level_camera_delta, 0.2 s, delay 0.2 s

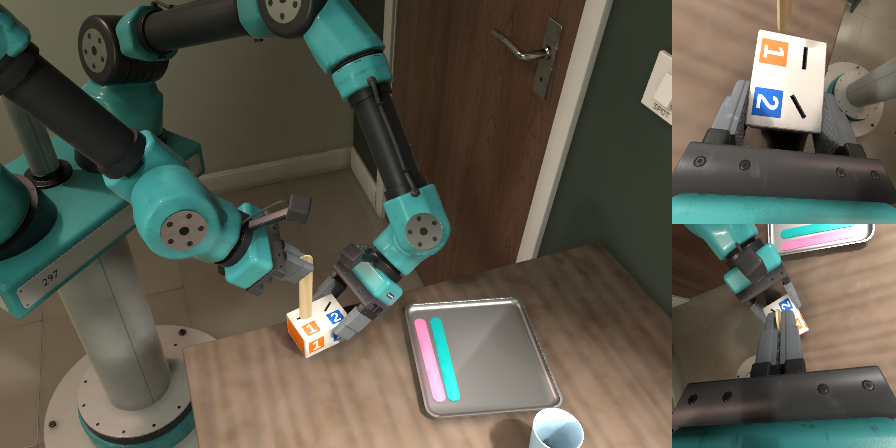R -56 582 557, 67 71 22, 19 13 -97, 1. L -11 741 610, -70 58 -41, -51 0 86, 60. Camera 773, -1 67 74, 100 1 0

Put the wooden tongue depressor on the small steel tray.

R519495473511531511499 L500500500500500500490
